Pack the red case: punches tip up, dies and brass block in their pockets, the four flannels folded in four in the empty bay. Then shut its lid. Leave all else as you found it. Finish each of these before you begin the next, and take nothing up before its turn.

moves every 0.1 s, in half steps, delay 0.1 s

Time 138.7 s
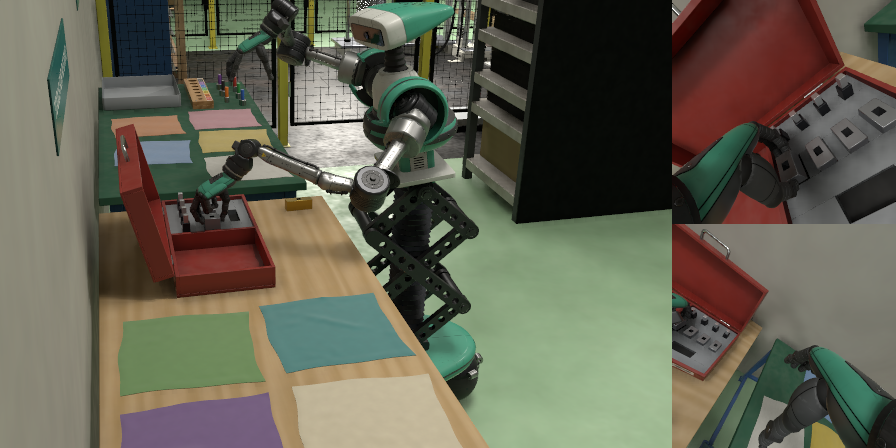C524 R439645828500600500402500480096t515488623i521606624m504606625r487607622l472604602e466639908 L419719737500600500596500527037t515480624i524428626m507428625r490457556l478458551e524691727

L500500500
L500502500
L502504500
L502506500
L502506500
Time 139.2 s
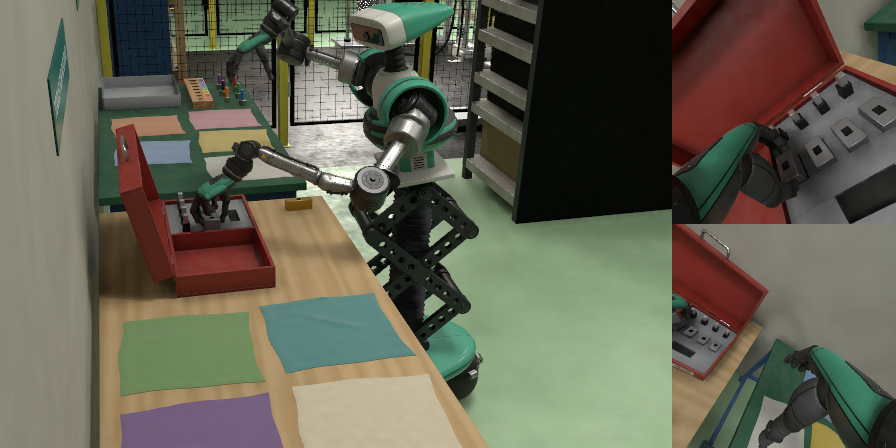C524 R439645828500600500402500480096t515488623i521606624m504606625r487607622l472604602e466639908 L419720736500600500596500527037t515480624i524428626m507428625r490457556l478458551e524691727

L500508500
L500510500
L500498498
hold
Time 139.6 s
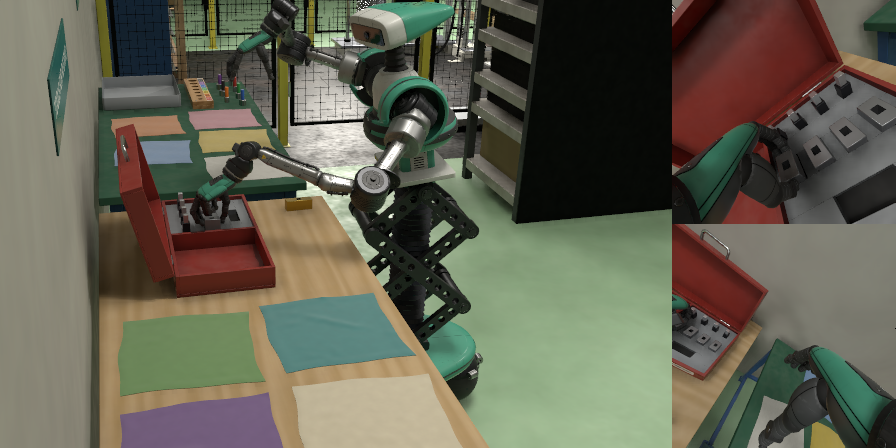C524 R439645828500600500402500480096t515488623i521606624m504606625r487607622l472604602e466639908 L419720737500600499596501527037t515480624i524428626m507428625r490457556l478458551e524692728

Lt502479495i499511497m499509498
L502498500
hold
hold
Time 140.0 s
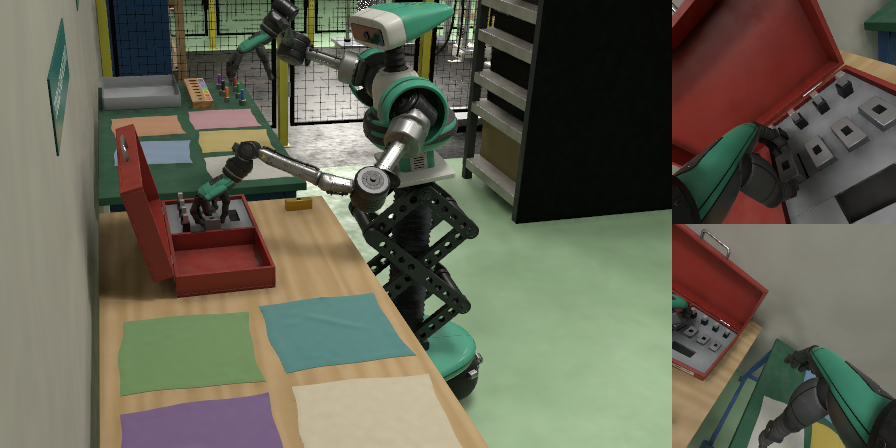C524 R439645828500600500402500480096t515488623i521606624m504606625r487607622l472604602e466639908 L419720736500600499596500527037t515480624i524428625m506428625r490457556l478458551e524692727

hold
L500498502
hold
L500500502
L500504502
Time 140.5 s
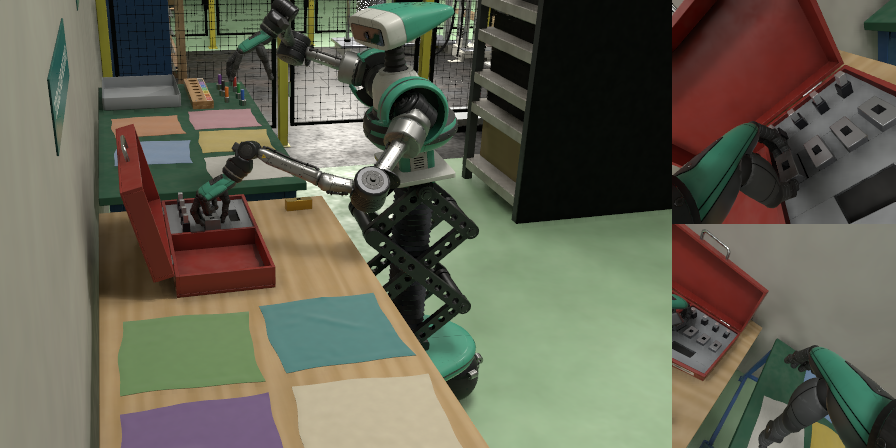C524 R439645828500600500402500480096t515488623i521606624m504606625r487607622l472604602e466639908 L420720737500600499596500527037t515480624i524428625m506428625r490457556l478458551e524692727

L500508502
L500510500
L500510498
L500498500
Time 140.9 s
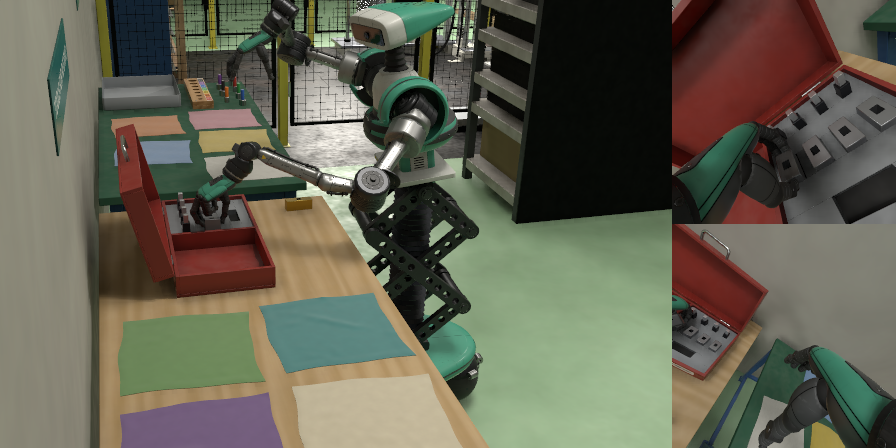C524 R439645828500600500402500480096t515488623i521606624m504606625r487607622l472604602e466639908 L419721737500600499596500527037t516480624i524428625m506428625r490457556l478458551e524692728

L500496498
hold
hold
hold
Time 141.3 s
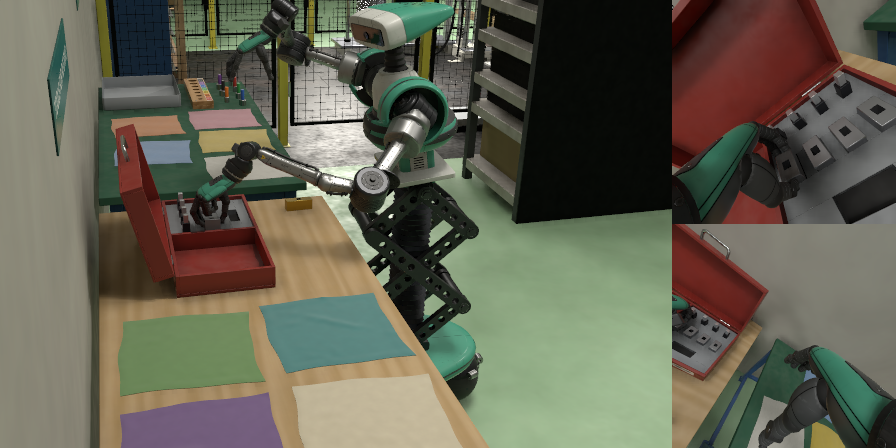C524 R439645828500600500402500480096t515488623i521606624m504606625r487607622l472604602e466639908 L419721737500600500596500527037t516480624i524428625m506428625r490457556l478458551e524692728

hold
L500496498
L502492498
L502488500
L500488502
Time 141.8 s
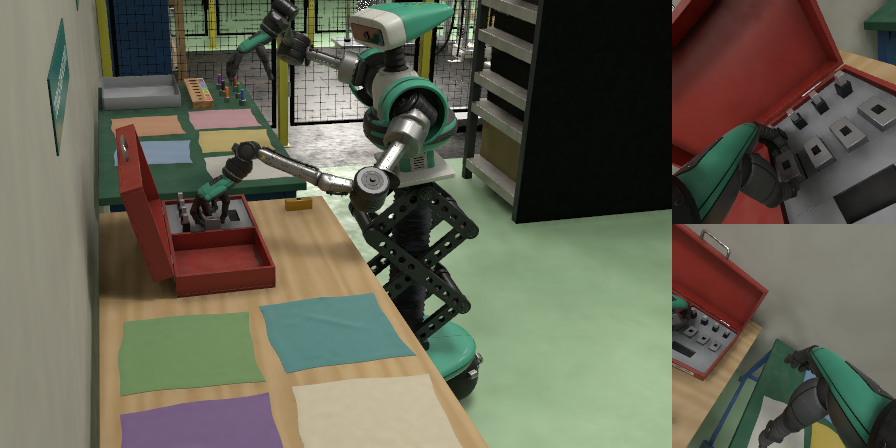C524 R439645828500600500402500480096t515488623i521606624m504606625r487607622l472604602e466639908 L419720737500600499596500527037t515480624i524428625m506428625r490457556l478458551e524692728

hold
hold
L502496500
hold
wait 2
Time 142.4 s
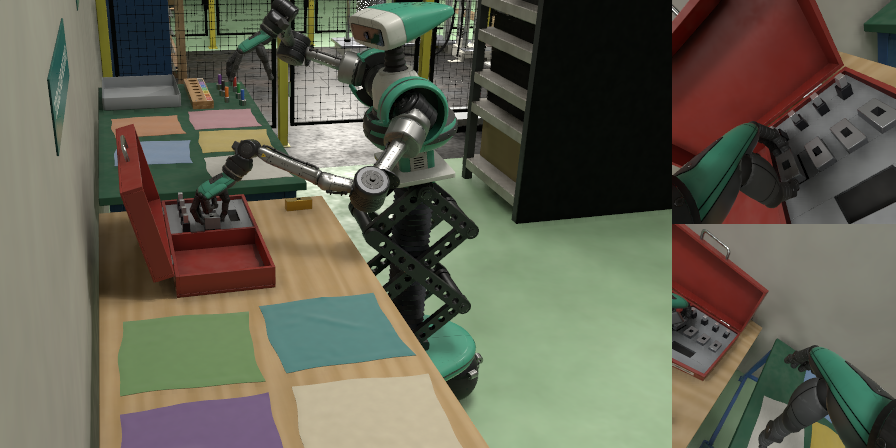C524 R439645828500600500402500480096t515488623i521606624m504606625r487607622l472604602e466639908 L419719737500600500596500527037t515480624i524428625m506428625r490457556l478458551e524691728

L500498498506500501500
L501496496512500503500
L501496496516500504500
L501496496515500506500
hold
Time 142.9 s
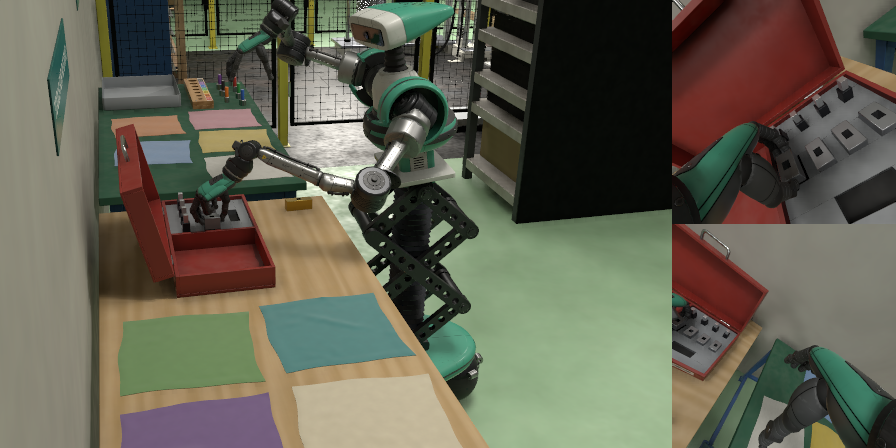C524 R439645828500600500402500480096t515488623i521606624m504606625r487607622l472604602e466639908 L419719737499600506596500527037t515480624i524428625m506428625r490457556l478458551e525692727

hold
hold
L502498500
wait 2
L502500500
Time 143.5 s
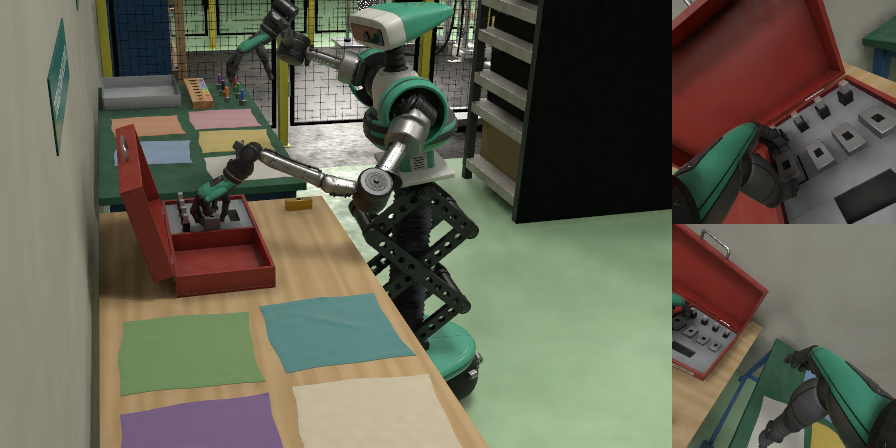C524 R439645828500600500402500480096t515488623i521606624m504606625r487607622l472604602e466639908 L419719736497599510596500527037t515480624i524428625m506428625r490457556l478458551e526692727

L502502500
L502504500
L500504500
L500506500
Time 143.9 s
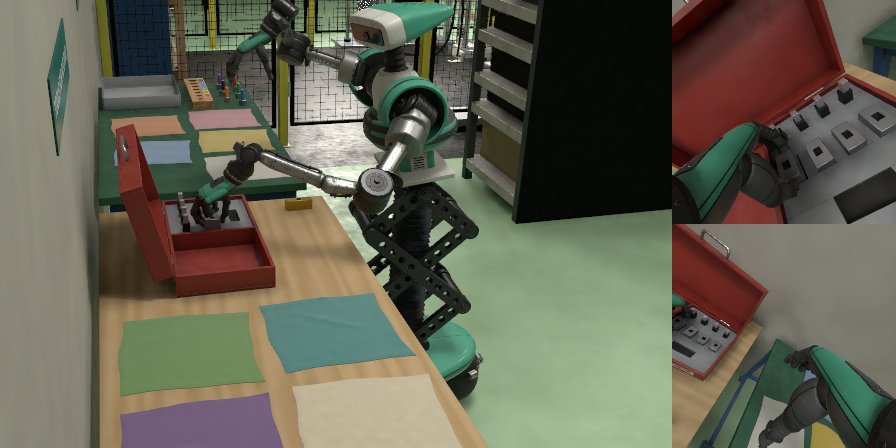C524 R439645828500600500402500480096t515488623i521606624m504606625r487607622l472604602e466639908 L420720736497599510596500527037t515480624i524428625m506428625r490457556l478458551e527692727

L500508500
L502510500
L500498500
hold
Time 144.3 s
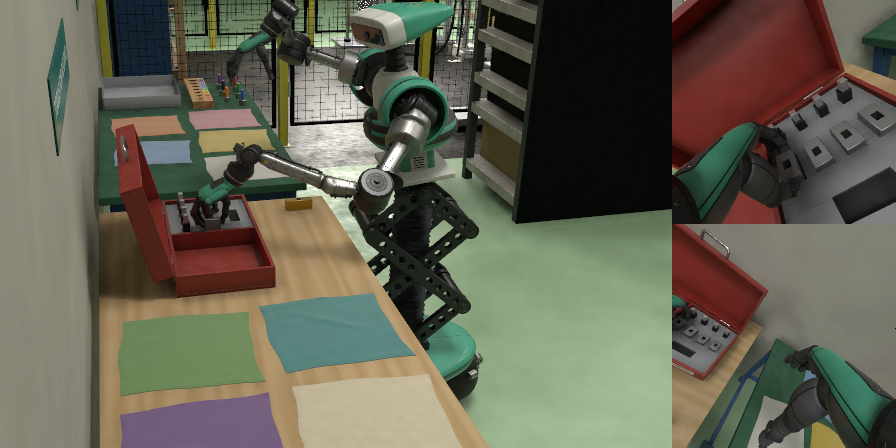C524 R439645828500600500402500480096t515488623i521606624m504606625r487607622l472604602e466639908 L419721737497599510596501527037t516479624i524428625m506428625r490457556l478458551e527693727

hold
hold
hold
hold
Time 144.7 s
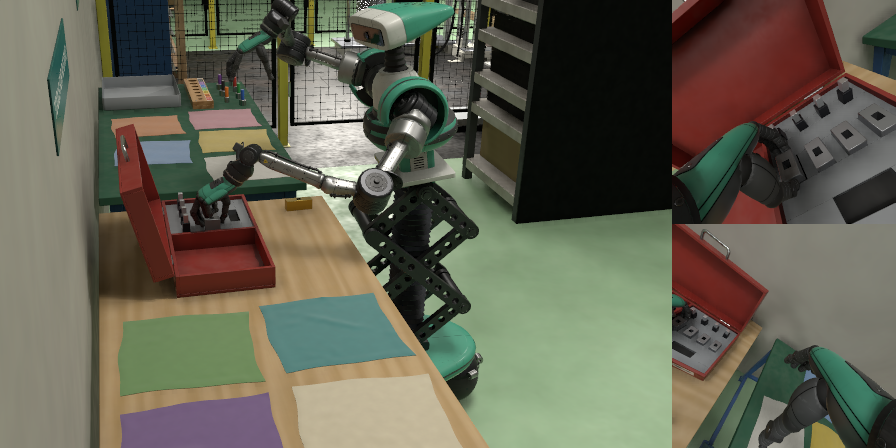C524 R439645828500600500402500480096t515488623i521606624m504606625r487607622l472604602e466639908 L419720736497599510596500527037t516479624i524428625m506428625r490457556l478458551e526693727

L502496500
L502492500502500500500
L502492498506500501500
L500494498510500502500
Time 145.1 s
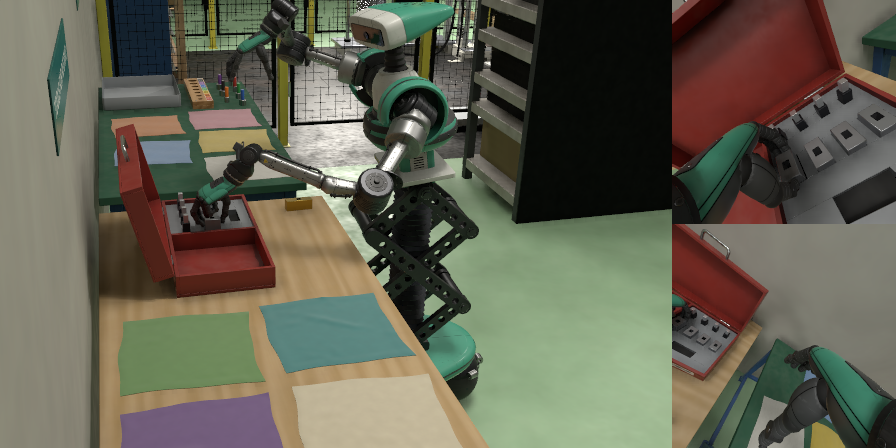C524 R439645828500600500402500480096t515488623i521606624m504606625r487607622l472604602e466639908 L420720737497599511596500527037t515480624i524428625m506428625r490457556l478458551e527693727

L500496498510500502500
hold
hold
hold
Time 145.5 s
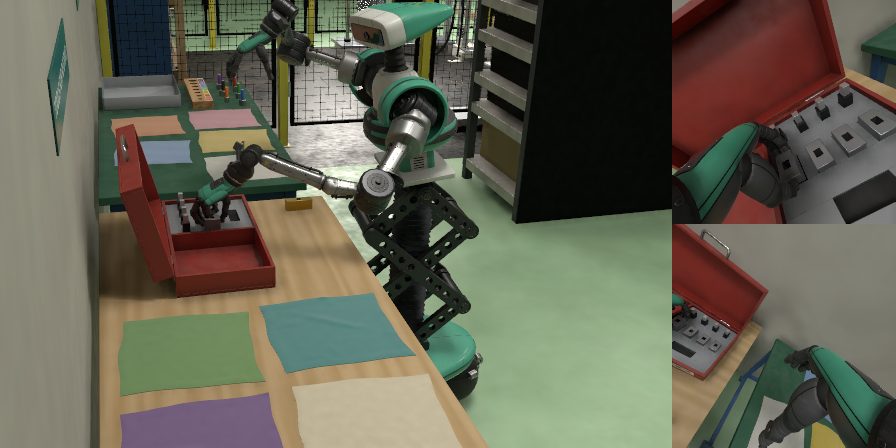C524 R439645828500600500402500480096t515488623i521606624m504606625r487607622l472604602e466639908 L419720736496599516596500527037t515480624i524428625m506428625r490457556l478458551e527693727

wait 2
L500500502
L500504502
L500506500
L502506500t501480496m500510497
L502508500
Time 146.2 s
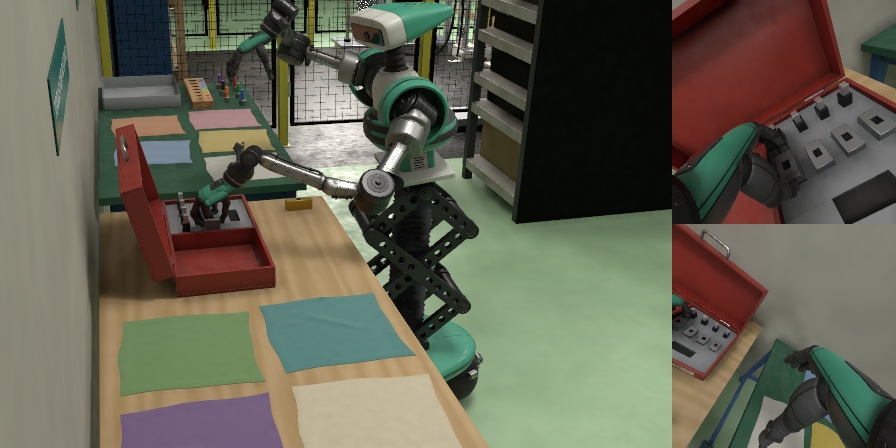C524 R439645828500600500402500480096t515488623i521606624m504606625r487607622l472604602e466639908 L419720737496599516596500527037t515480624i524428625m506428625r490457556l478458551e527693727

L500508500
L500506500
L500506500
L500504500
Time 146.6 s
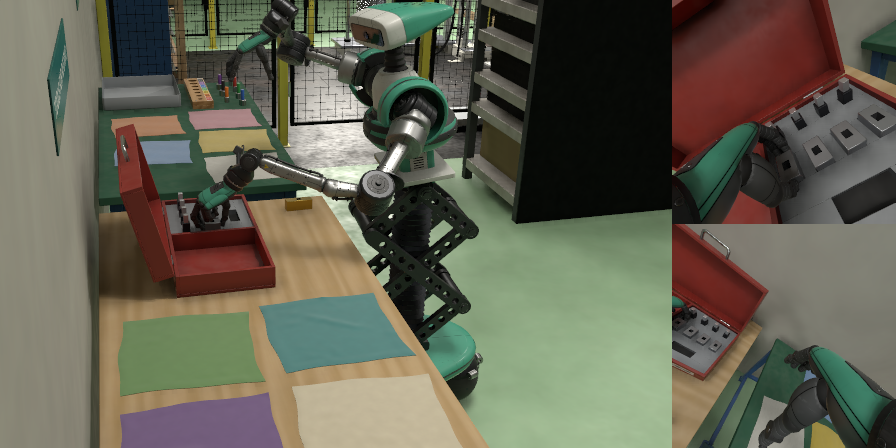C524 R438645828500600500402500480096t515488623i521606624m504606625r487607622l472604602e466639908 L419723736496599516596500527037t515480624i524428625m506428625r490457556l478458551e528694727

L500504500
L500506500
hold
L500498500
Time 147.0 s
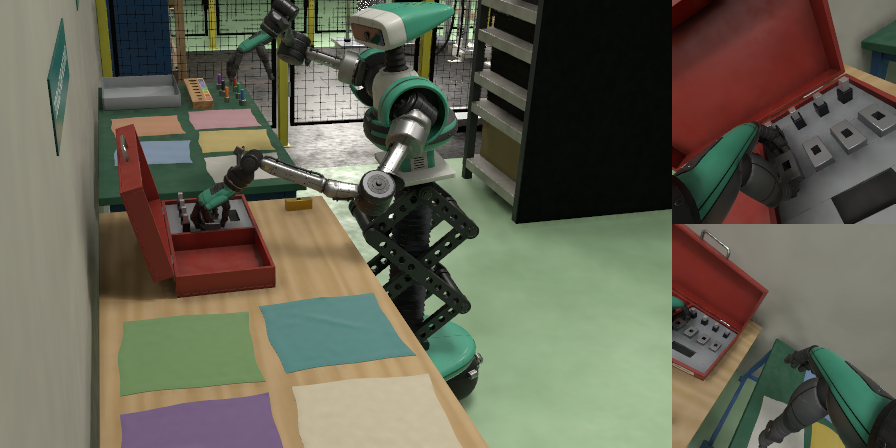C524 R439645828500600500402500480096t515488623i521606624m504606625r487607622l472604602e466639908 L419723736495599515596500527037t515481625i524429625m506429625r490457556l478458551e528694727

hold
Lt501478494i499509498
hold
hold
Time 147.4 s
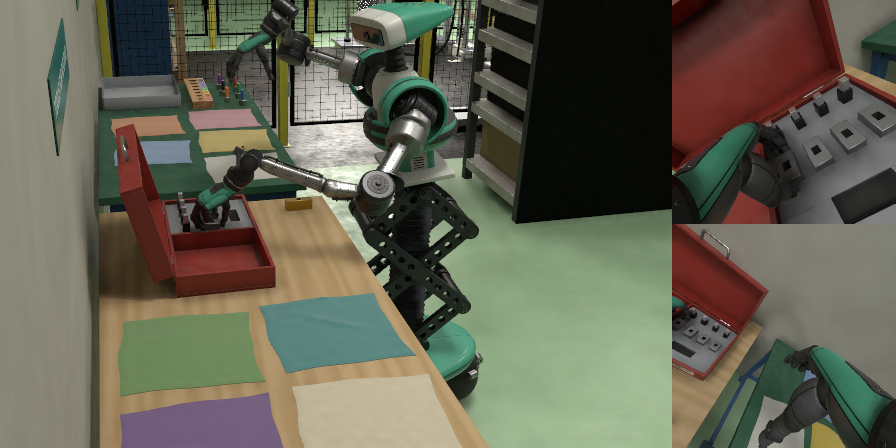C524 R439645828500600500402500480096t515488623i521606624m504606625r487607622l472604602e466639908 L419723736496599516596500527037t515480625i524429625m506429625r490457556l478458551e528694727

Lt502479495i499510498m500509497
L502500500t501488498i499505499m500505499
Lt500499500i500501500m500501500
Lt500501500i500499500m500499500
Lt500501500i500498500m500498500
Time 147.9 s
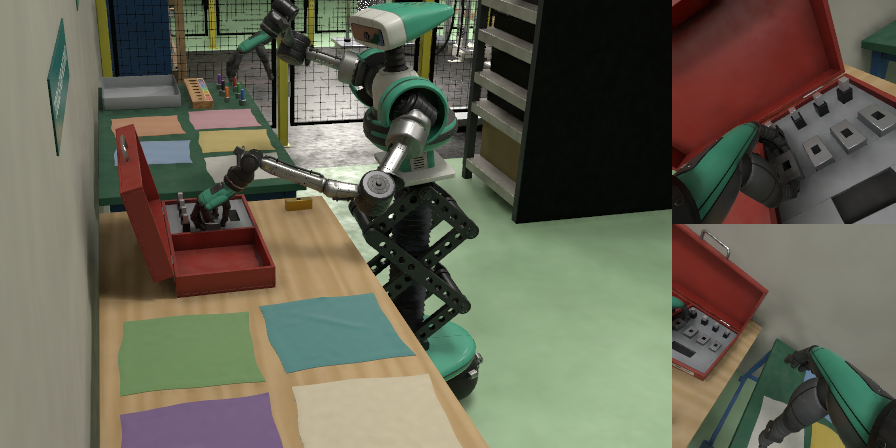C524 R439645828500600500402500480096t515488623i521606624m504606625r487607622l472604602e466639908 L419723736496599516596500527038t515481624i524428625m506428625r490457556l478458551e528694727

Lt500501500i500498500m500497500
Lt500502500i500497500m500497500
Lt500503500m500496500
hold
Lt500501500m500497501
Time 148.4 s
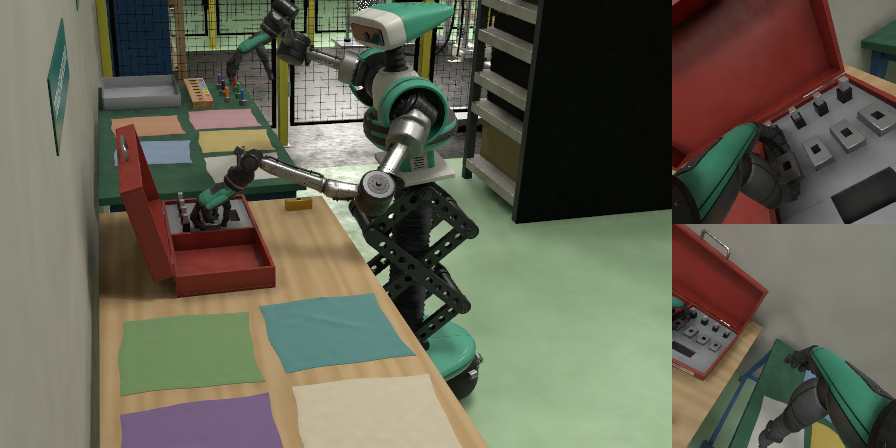C524 R439645828500600500402500480096t515488623i521606624m504606625r487607622l472604602e466639908 L420723737496599516596500527045t515484624i524424625m506424625r490457556l478458551e528694727

hold
Lm500498501
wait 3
L500480500498500500500
L502456502496500499500
L508434512494504499500i500499500r500501502l500501501
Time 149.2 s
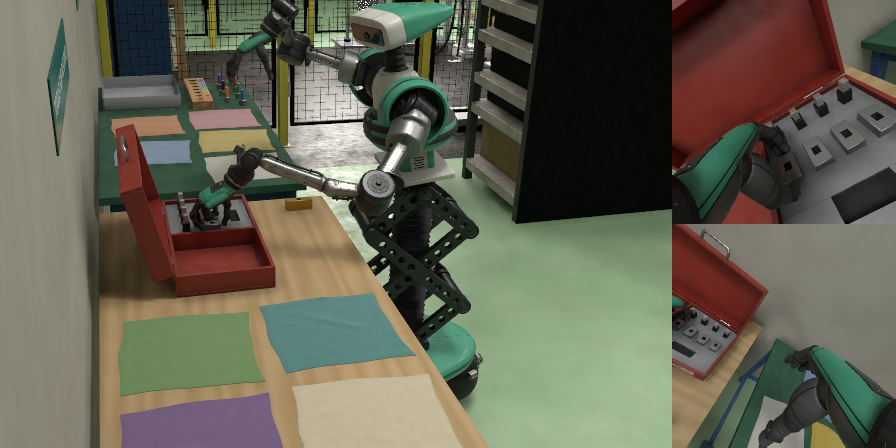C524 R439645828500600500402500480096t515488623i521606624m504606625r487607622l472604602e466639908 L420722737496599515596500527047t515485624i524424625m506422625r490457556l478458551e528694727

L517432522494508499500t500499500m500501500r500502506l501502505
L527452533494520501500r500501504l500501503
L534480541496532501500r500503504l501502506
L540500548498538502500r500501505
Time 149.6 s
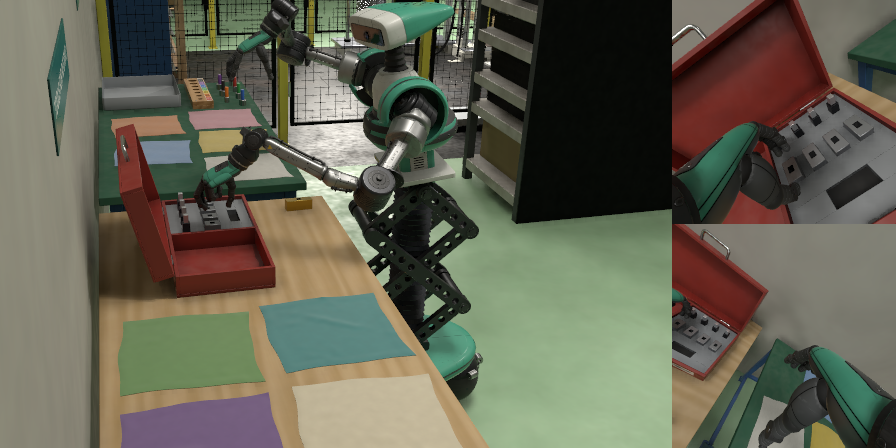C524 R439645828500600500402500480096t515488623i521606624m504606625r487607622l472604602e466639908 L423710740497599511598501521047t515484624i524423625m506422626r490459560l478460554e527690725

L545504553498538502500
L549504556498538502500l500500502
L551502557498540502500r500500502
L551504557498540500500
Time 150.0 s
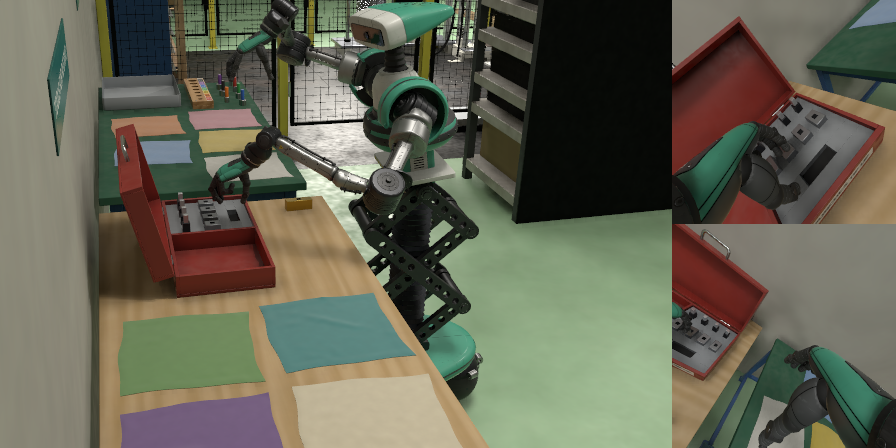C524 R439645828500600500402500480096t515488623i521606624m504606625r487607622l472604602e466639908 L432710752498600509600503491046t515484624i524423625m506423626r490460565l478461559e533691723

L548504558498540500500r500500501l501500501
L548504558498538500500
L548504558498538502500
L551504557498538502500
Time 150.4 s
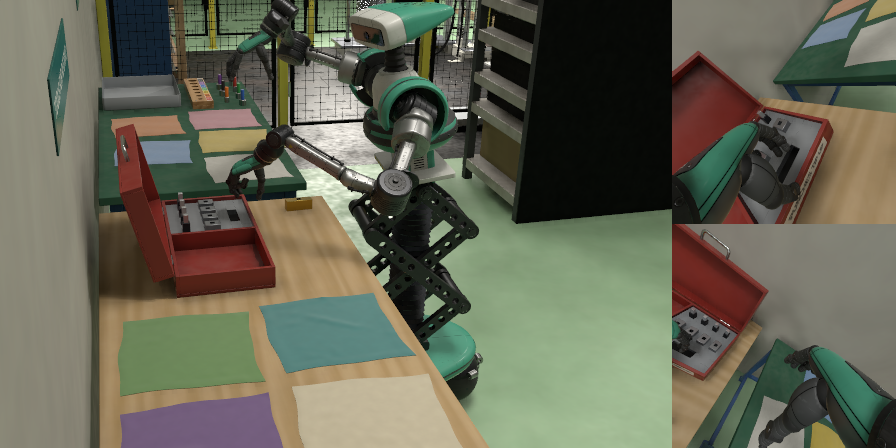C524 R439645828500600500402500480096t515488623i521606624m504606625r487607622l472604602e466639908 L442711764500600507593502464046t515484624i524423625m506423626r490460566l479461560e538691721

L549502556498540502500
L549504556498540500500
L548504558498540500500
L548504558498538502500
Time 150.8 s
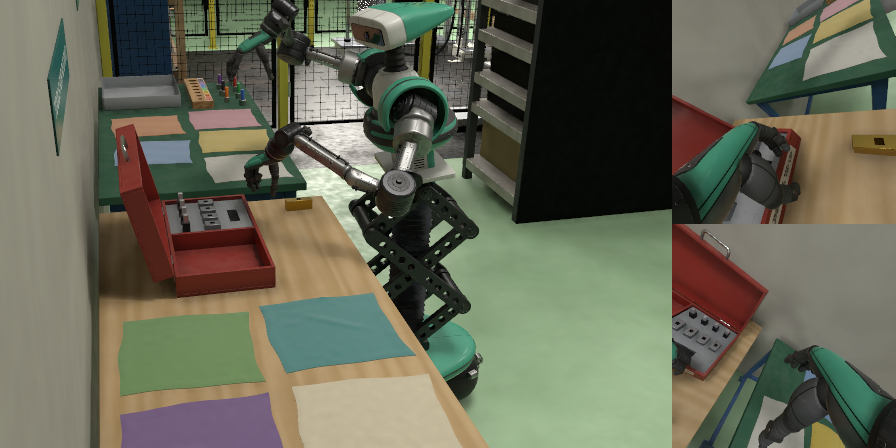C524 R439645828500600500402500480096t515488623i521606624m504606625r487607622l472604602e466639908 L452712775501600504580502440046t515484624i524423625m506423626r490460566l479461560e541691721

L551504557498538502500
L551504557498538502500
L551504557498538500500
L548504558498540500500
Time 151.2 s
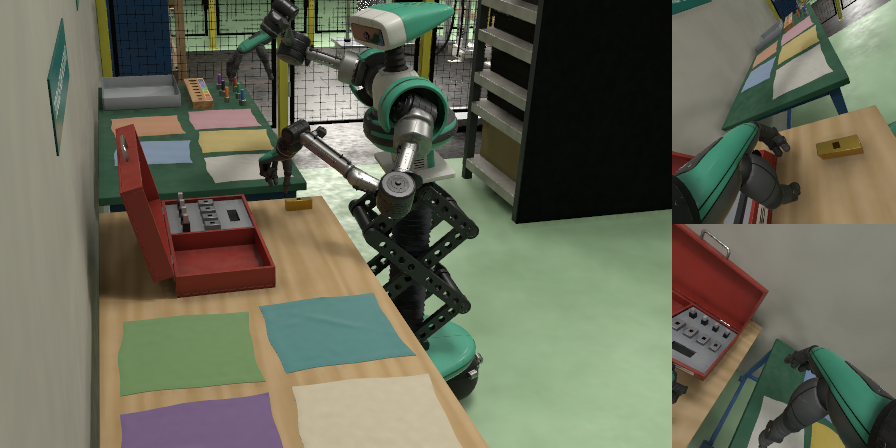C524 R439645828500600500402500480096t515488623i521606624m504606625r487607622l472604602e466639908 L462713787500600502561502420046t515484624i524423625m506423626r490460566l479461560e541692721

L547504556498540502500
L540504548500538502500
L534508539498534502500
L526526531500522500500
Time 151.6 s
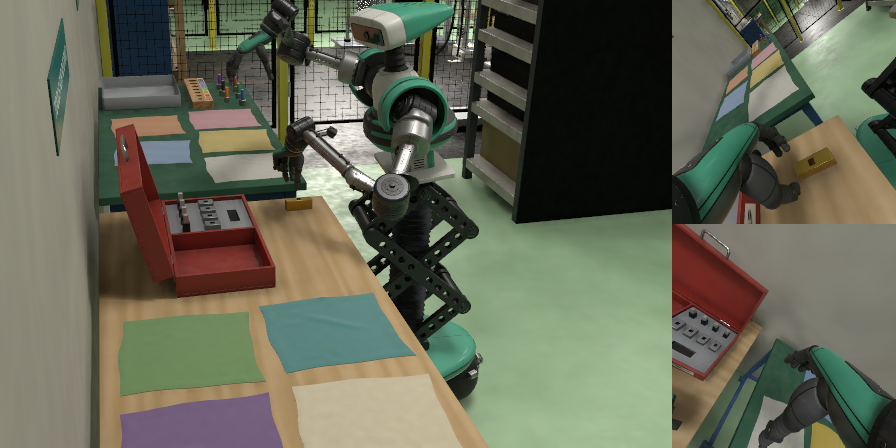C524 R439645828500600500402500480096t515488623i521606624m504606625r487607622l472604602e466639908 L471714798500600501537501407046t515484624i524423625m506423626r490460566l479461560e538695723

L519544523500510500500
L511548513
L505538505
L502522500
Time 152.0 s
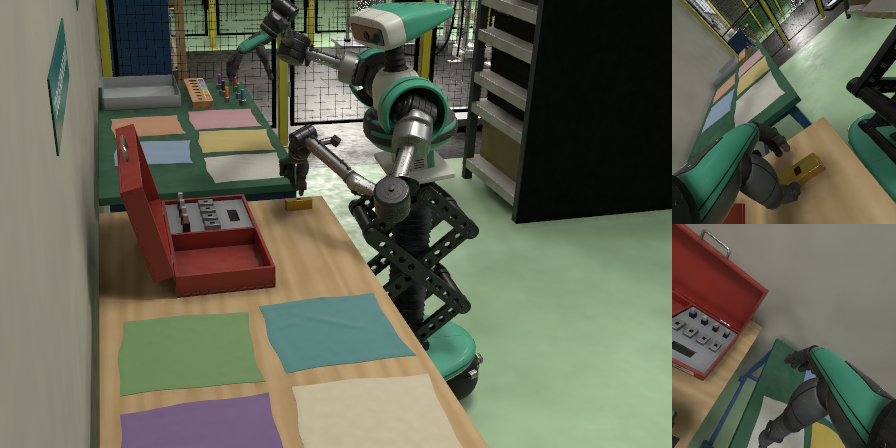C524 R439645828500600500402500480096t515488623i521606624m504606625r487607622l472604602e466639908 L474721802500600500530500405046t515484624i524423625m506423626r490460566l479461560e539697725

hold
hold
L500500500
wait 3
L498508498
L497516495500502498500
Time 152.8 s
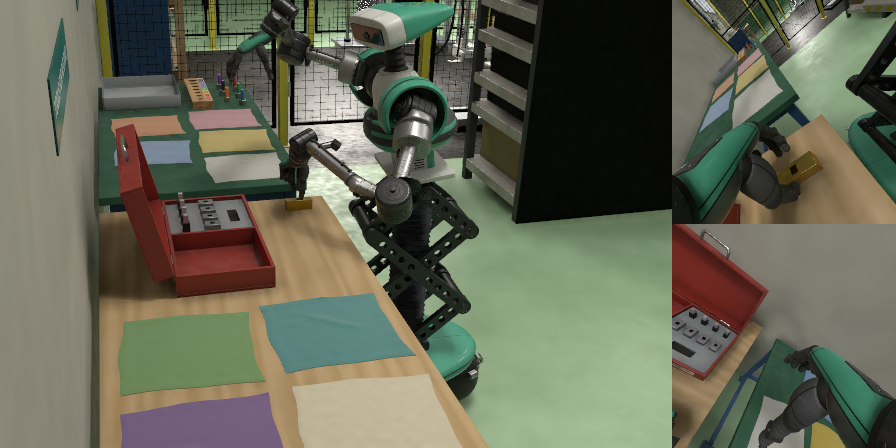C524 R439645828500600500402500480096t515488623i521606624m504606625r487607622l472604602e466639908 L475724802500600500530500405046t515484624i524423625m506423626r490460566l479461560e540698725

L499524496
L500526500500502500500
L500524500
L500516500
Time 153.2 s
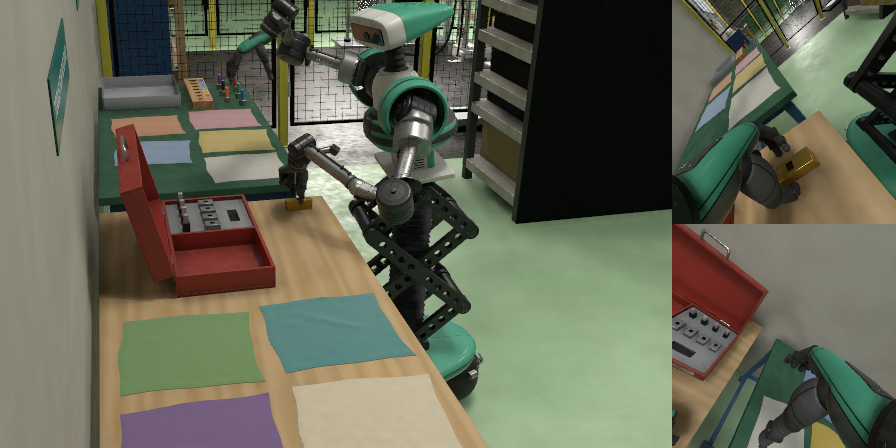C524 R439645828500600500402500480096t515488623i521606624m504606625r487607622l472604602e466639908 L474728801501600500529500404046t515484624i524423625m506423626r490460566l479461560e541699725

L500510500
hold
hold
hold
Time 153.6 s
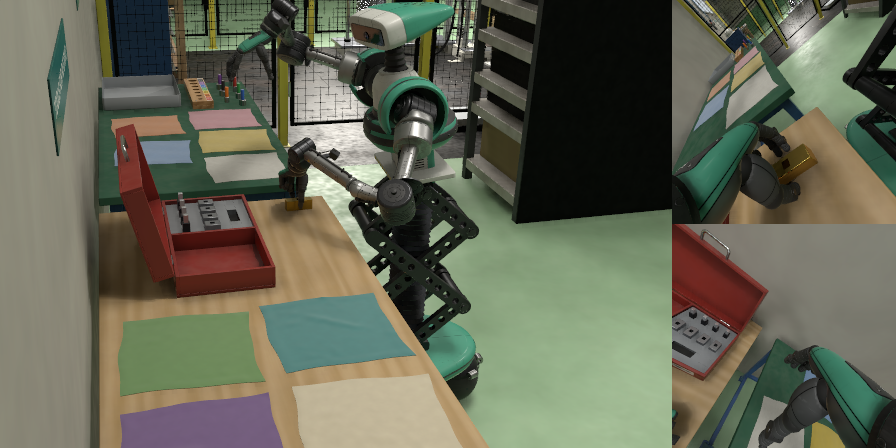C524 R439645828500600500402500480096t515488623i521606624m504606625r487607622l472604602e466639908 L474731801500600500529500404046t515484624i524423625m506423626r490460566l479461560e542699726

Lt500495500i500505500m500505500
hold
Lt500495500i500505500m500505500
Lt500495500i500505500m500506500
Lt500496500i500505500m500505500
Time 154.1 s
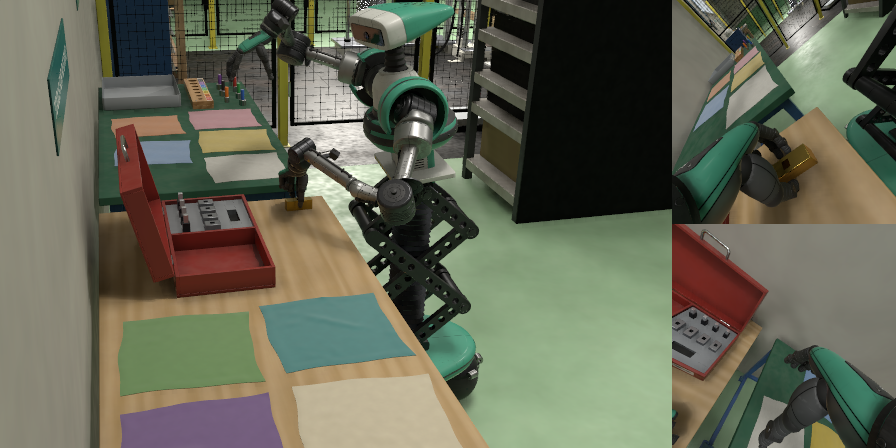C524 R439645828500600500402500480096t515488623i521606624m504606625r487607622l472604602e466639908 L474731801500600500529500404038t515480625i524427625m506427626r490460566l479461560e542699726

Lt500496500i500505500m500506500
Lt500495500i500505500m500506500
Lt500495500i500501500m500503500
Lt500495500m500500499
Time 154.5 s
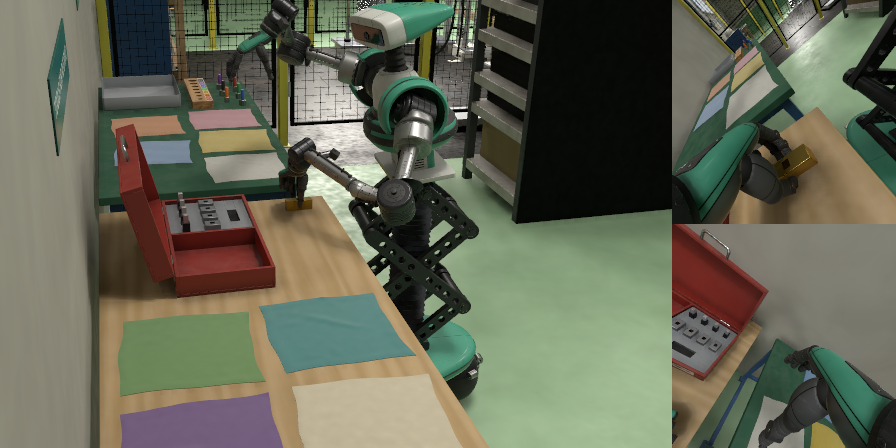C524 R439645828500600500402500480096t515488623i521606624m504606625r487607622l472604602e466639908 L474731801500600500529500404027t515475625i524433626m506433626r490460566l479461560e542700726

Lt500499500i499502500m500502499
Lt501489497i499507498m500508497r500500499l500500499
Lt502478492i498513496m499514495r500500497l500500497
Lt503470488i498517495m499517493l501500497
Li498515495r500500497
Li498515495r500500497l501499497
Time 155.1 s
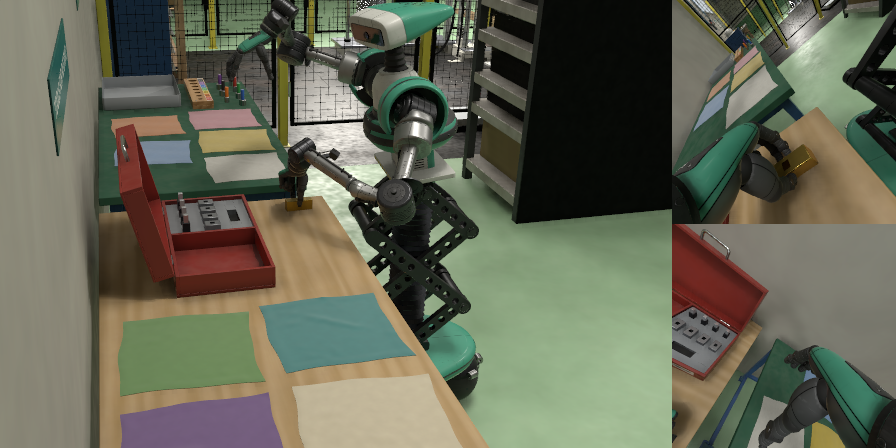C524 R439645828500600500402500480096t515488623i521606624m504606625r487607622l472604602e466639908 L474731801500600500529500404020t515471624i524436625m506436625r490460563l479461557e542700726

hold
Lr500500497
Lr500500497l500500498
hold
L500496500r500499497l500500498
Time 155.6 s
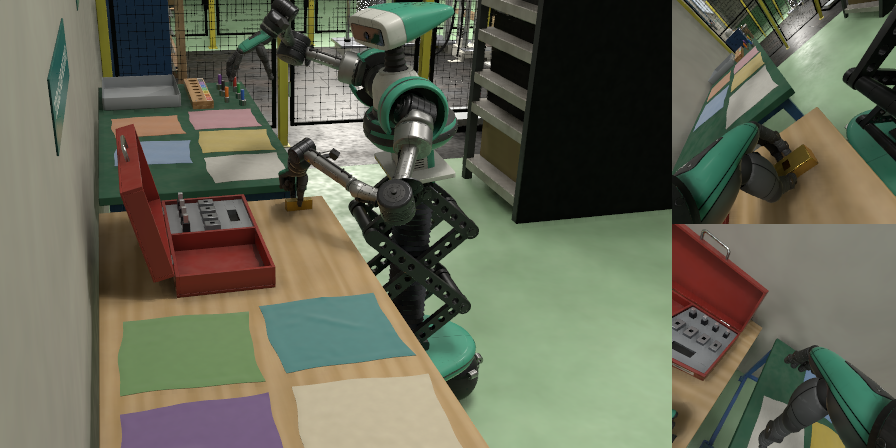C524 R439645828500600500402500480096t515488623i521606624m504606625r487607622l472604602e466639908 L474731801500600500529500404020t515471624i524436625m506436625r490460560l479460554e542700726

L500486500500498500500
L500474500500494500500
L502458500500492500500r500499499l500499499
L502444500500490500500
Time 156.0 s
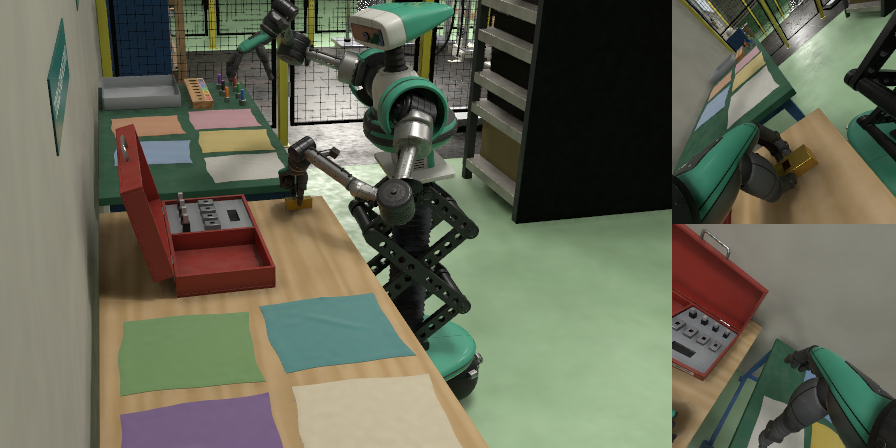C524 R438645828500600500402500480096t515488623i521606624m504606625r487607622l472604602e466639908 L474729801500600500530500405020t515471624i524436625m506436625r490459557l479460552e542699725

L498424498500486500500
L493420494498482500500t502471488r499499499l500499499
L485438486498476500500
L478464481500472500500
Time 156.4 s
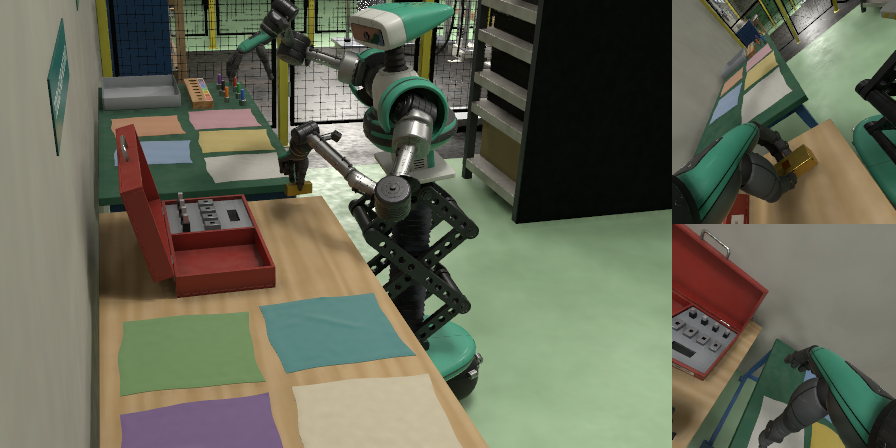C524 R439645828500600500402500480096t515488623i521606624m504606625r487607622l472604602e466639908 L474716800500600500539500408020t515471624i524436625m506436625r490459556l478459551e539696724

L470484471500466500500
L464492467500464500500
L461496462500464500500
L461496462500464500500
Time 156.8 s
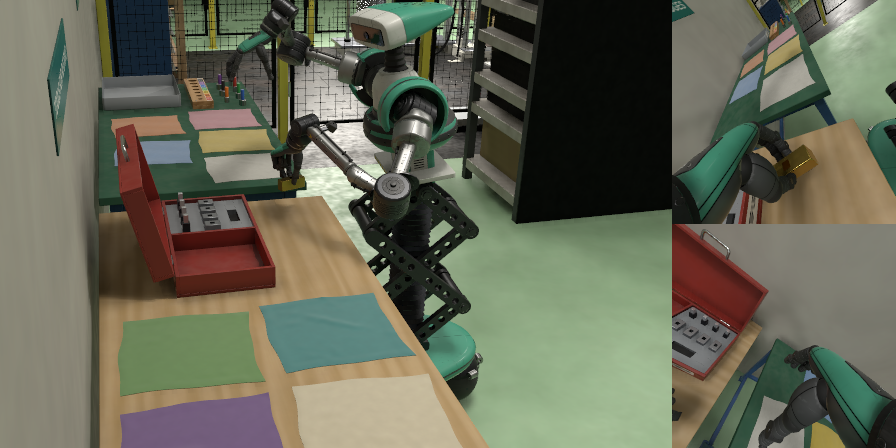C524 R439645828500600500402500480096t515488623i521606624m504606625r487607622l472604602e466639908 L468712795501600500559500419020t515471624i524436625m506436625r490458556l478458551e539694723

L461496462500464500500
L461494464500464502500
L461494464500464502500
L461496464500464500500
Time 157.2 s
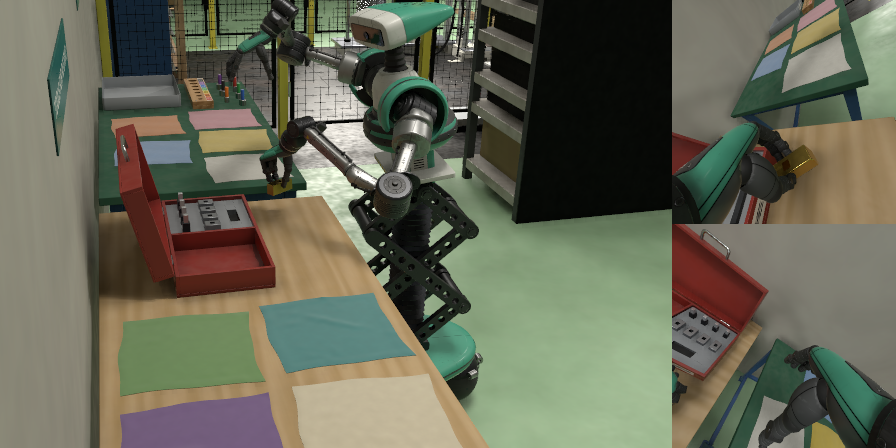C524 R439645828500600500402500480096t515488623i521606624m504606625r487607622l472604602e466639908 L460712787500600500577500437020t515471624i524436625m506436625r490458556l478458551e539693722

L461496464500464500500
L461496462498464500500
L461494462498464500500
L461494462500464500500
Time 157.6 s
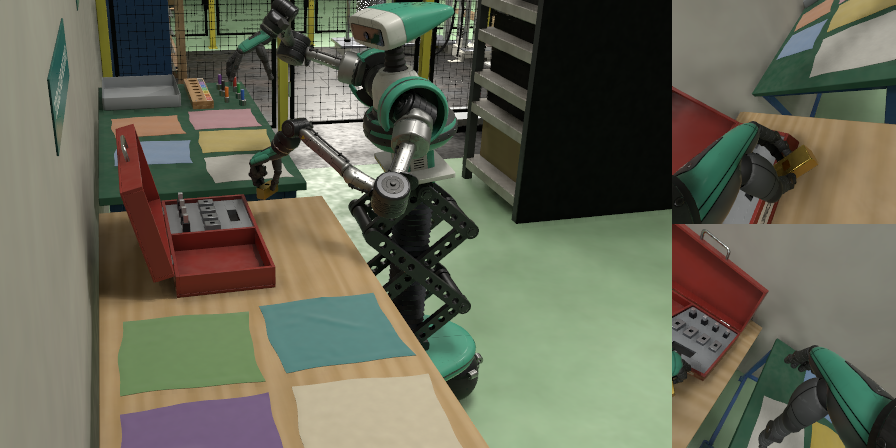C524 R439645828500600500402500480096t515488623i521606624m504606625r487607622l472604602e466639908 L452712780501600500591500458020t515471624i524436625m506436625r490458556l478458551e537693723

L461496464500464502500
L463496465498464502500
L461494464498464500500
L461494464500464500500
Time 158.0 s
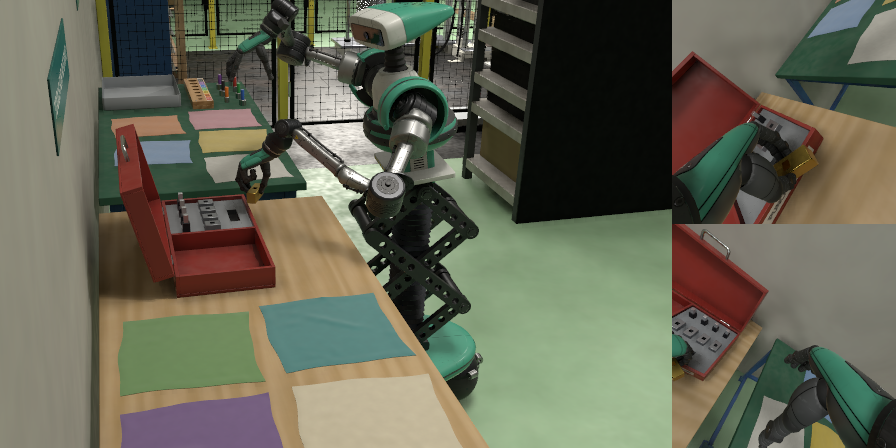C524 R439645828500600500402500480096t515488623i521606624m504606625r487607622l472604602e466639908 L444712772500600500599500483020t515471624i524436625m506436625r490458556l478458551e534694724

L461496462500462500500
L463496465500464502500
L468496468498464502500
L475500476500466500500
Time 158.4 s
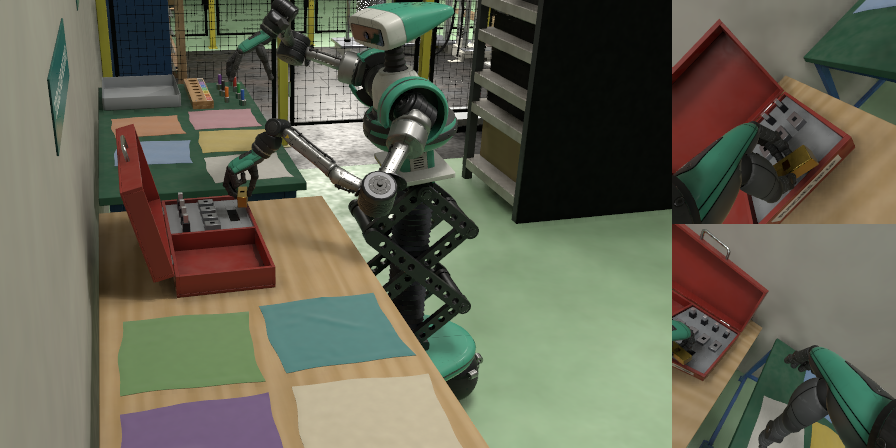C524 R438645828500600500402500480096t515488623i521606624m504606625r487607622l472604602e466639908 L436711764501600500600499509020t515471624i524436625m506436625r490458556l478458551e529695727

L480512481500476500500
L483524484
L490530490
L497526497
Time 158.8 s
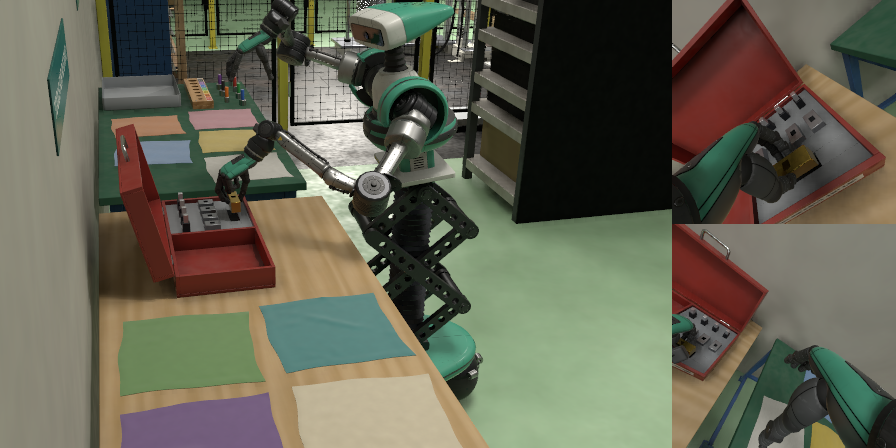C524 R438645828500600500402500480096t515488623i521606624m504606625r487607622l472604602e466639908 L431714760501600501597499525020t515471624i524436625m506436625r490458556l478458551e526696729

L502514500
hold
hold
hold
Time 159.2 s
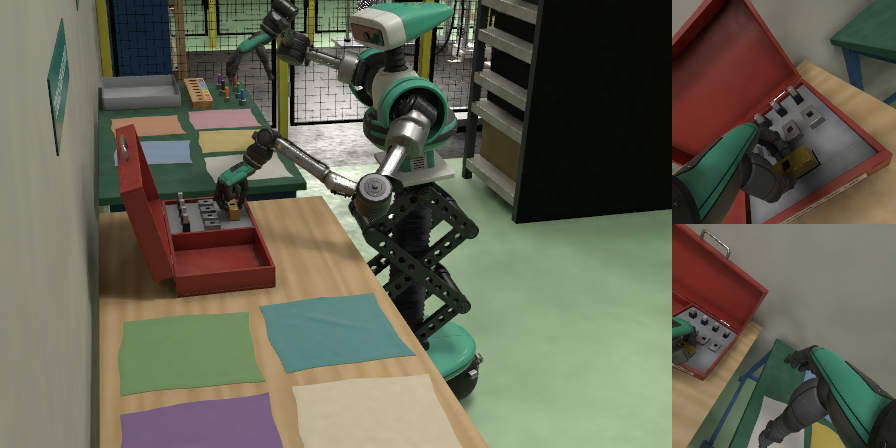C524 R438645828500600500402500480096t515488623i521606624m504606625r487607622l472604602e466639908 L430719759500600500597499525020t515471624i524436625m506436625r490458556l478458551e527697729

hold
L502496502500498500500
hold
hold
hold
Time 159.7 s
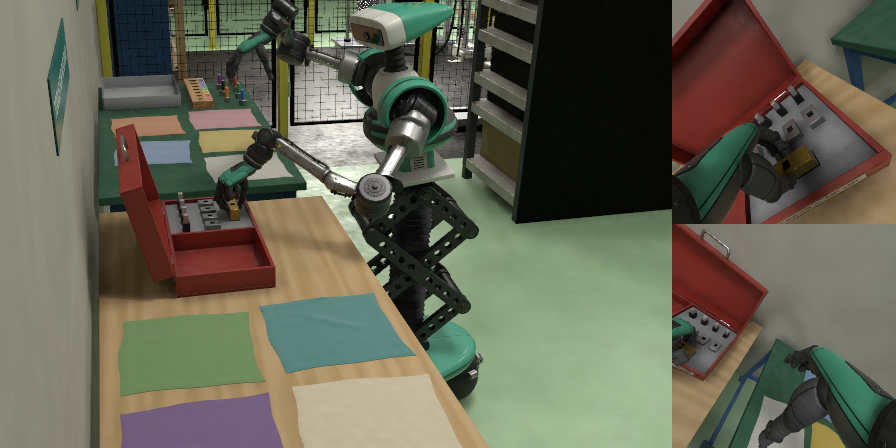C524 R438645828500600500402500480096t515488623i521606624m504606625r487607622l472604602e466639908 L431719759500600500597500526020t515471624i524436625m506436625r490458556l478458551e527697730

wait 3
L500496502
hold
L502500502
L502502500
L502504500
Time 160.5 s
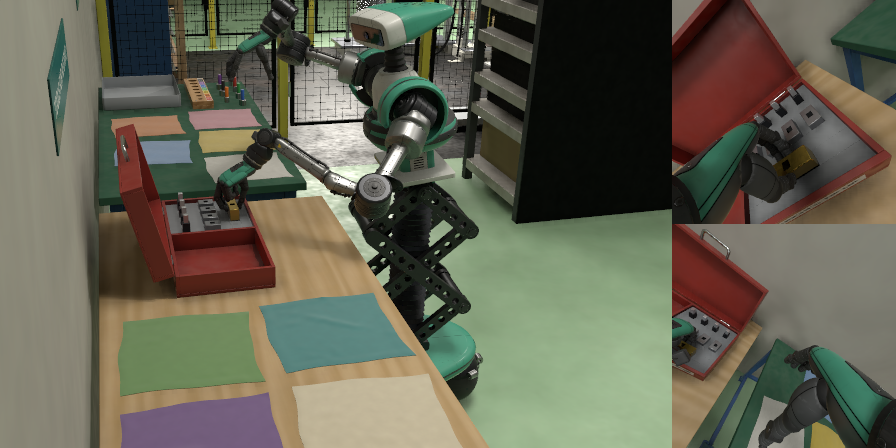C524 R438645828500600500402500480096t515488623i521606624m504606625r487607622l472604602e466639908 L430719760500600500597500526020t515471624i524436625m506436625r490458556l478458551e527697730

L502504500
L502504502
L502506502
L500506502
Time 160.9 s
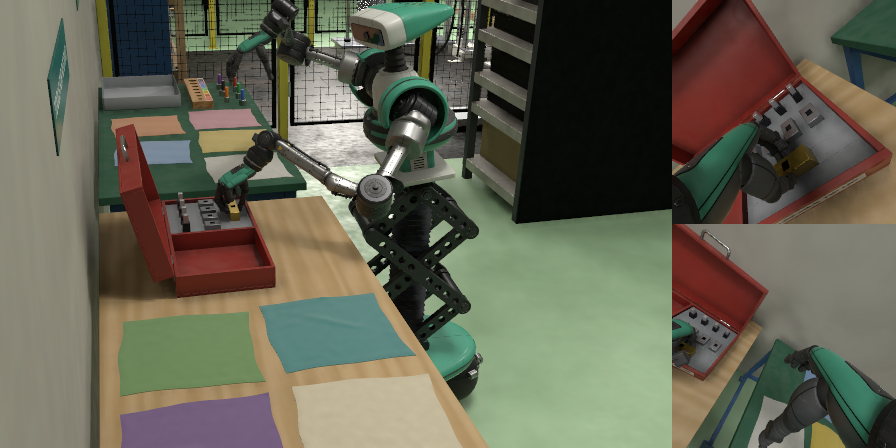C524 R439645828500600500402500480096t515488623i521606624m504606625r487607622l472604602e466639908 L431720759500600500597500526020t514471624i524436625m506436625r490458556l478458551e528698730

L500508502
L501508504t505471489i498515495m499515494r500499500
L502506502
L502502502
